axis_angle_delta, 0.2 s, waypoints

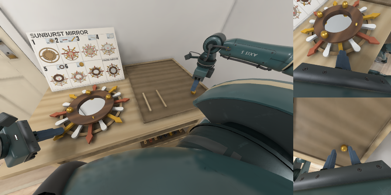R 260 -493 856, 1 1 -100, 31 -95 0, 38. L 422 113 836, 31 -65 -70, -94 -13 -30, 0. Base. Head -37 46. Camera 93 -49 1185, 56 -42 -72, -61 -80 0

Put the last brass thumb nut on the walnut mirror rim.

right position: -0.3 -0.6 -0.4; rotation: 0.00 0.00 1.00 0.5
left position: -0.1 0.1 -0.4; rotation: 0.66 0.75 -0.05 0.6; gripper: 0.0
base: 0.0 0.0 0.0
